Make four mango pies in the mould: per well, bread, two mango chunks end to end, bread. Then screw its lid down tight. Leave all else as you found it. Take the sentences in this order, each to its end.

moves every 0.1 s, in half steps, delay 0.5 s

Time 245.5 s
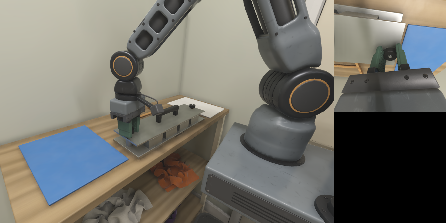C523 R477560351500600500461500408027e536451346

R498500499500584500500
R498500499500600500500
R498500499500608500500
R498500499500610500500
R498500499500612500500
R498500499500612500500
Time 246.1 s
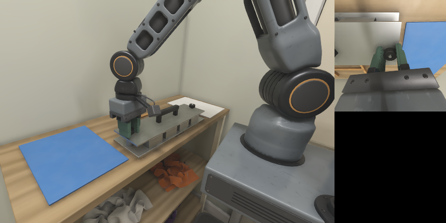C523 R477560351500600500439500421027e536451346

R498500499500610500500
R498500499500610500500
R498500499500610500500
R498500499500612500500
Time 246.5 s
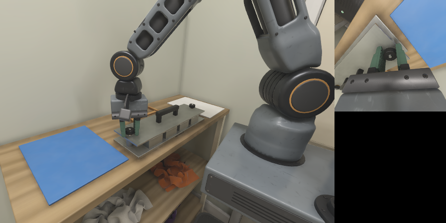C523 R477560352500600500401500487027e536451346

R498500499500612500500
R498500499500610500500
R498500499500610500500
R498500499500610500500
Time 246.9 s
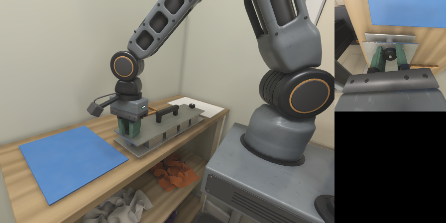C523 R477560351500600500421500562027e536451346

R498498499500610500500
R497498500500612500500
R497498500500612500500
R497498500499610502500
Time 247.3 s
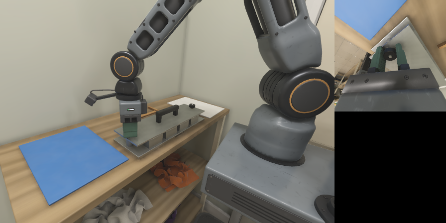C523 R477560351500600500489500599027e536451346

R497498500499610502500
R497498500500612500500
R497498500500612500500
R497498500499610502500
